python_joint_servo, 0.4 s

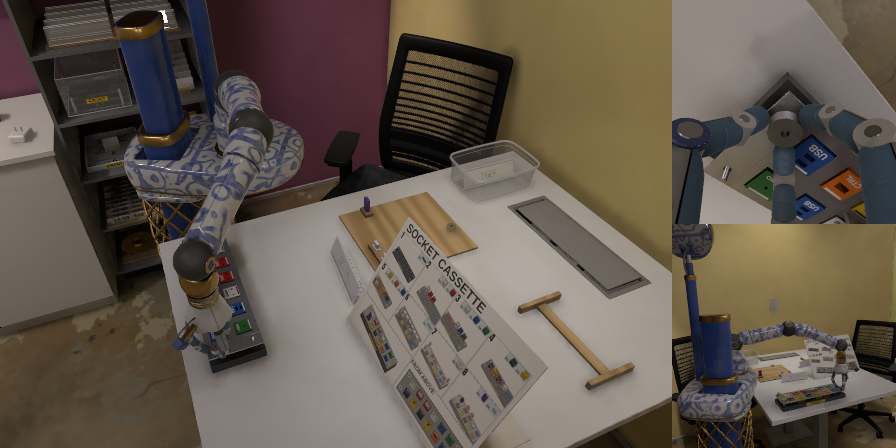R joints 62 76 -50 53 52 69 123, 145 -617 67, 0 0 -100, -69 72 0, 27, tips 0 -21 147, 20 10 147, -18 10 146. Torso joints 525. Base. Camera 489 -1253 962, -10 76 -64, 99 11 -2
arm.servo_j([1.089, 1.327, -0.867, 0.932, 0.913, 1.197, 2.146])
arm.gripper.move(0.027)
arm.move_thumb(0.000, -0.021, 0.147)
arm.move_index(0.020, 0.010, 0.147)
arm.move_middle(-0.018, 0.010, 0.146)
torso.move(0.525)
base.move(0.000, 0.000, 0.000)

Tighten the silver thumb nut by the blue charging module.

arm.servo_j([1.135, 1.282, -0.731, 0.932, 0.777, 1.152, 1.242])
arm.gripper.move(0.035)
arm.move_thumb(0.000, -0.025, 0.147)
arm.move_index(0.023, 0.013, 0.147)
arm.move_middle(-0.022, 0.013, 0.147)
